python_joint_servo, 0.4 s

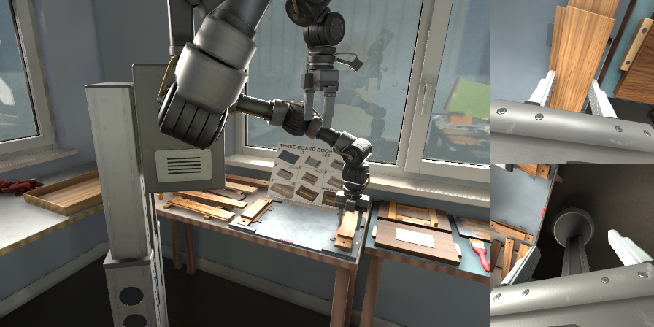R joints 154 9 -124 121 -38 44 -156, 379 -80 477, 0 0 -100, 0 -100 0, 110. L joints 78 -2 -116 44 -64 7 14, 620 107 50, 2 4 -100, 80 -59 0, 52. Torso joints 816. Base. Camera 75 -786 593, 16 94 -30, 99 -16 0
right.servo_j([2.683, 0.154, -2.156, 2.116, -0.662, 0.762, -2.719])
right.gripper.move(0.110)
left.servo_j([1.368, -0.026, -2.025, 0.774, -1.119, 0.124, 0.249])
left.gripper.move(0.052)
torso.move(0.816)
base.move(0.000, 0.000, 0.000)

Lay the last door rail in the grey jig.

right.servo_j([2.683, 0.154, -2.155, 2.117, -0.662, 0.762, -2.718])
left.servo_j([1.369, -0.022, -2.022, 0.787, -1.120, 0.117, 0.255])
left.gripper.move(0.042)
